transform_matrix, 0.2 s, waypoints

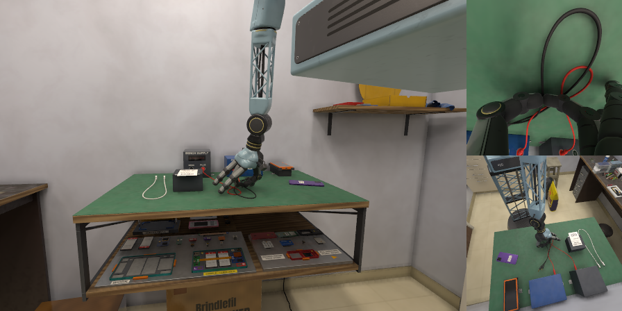R 713 49 834, 31 10 -95, -10 99 7, 0, tips 0 -14 158, 30 115 165, 0 6 161, -30 115 165. Camera -81 423 1076, 92 -38 -12, -38 -92 1
matrix: -0.946 -0.104 0.306 0.713 -0.077 0.992 0.099 0.049 -0.314 0.070 -0.947 0.834; gripper: 0.000; thumb: 0.000 -0.014 0.158; index: 0.030 0.115 0.165; middle: 0.000 0.006 0.161; ring: -0.030 0.115 0.165

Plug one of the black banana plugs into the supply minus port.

matrix: -0.946 -0.105 0.305 0.666 -0.078 0.992 0.100 0.053 -0.313 0.071 -0.947 0.846; thumb: 0.000 -0.011 0.156; index: 0.030 0.110 0.168; middle: 0.000 0.001 0.158; ring: -0.030 0.110 0.169
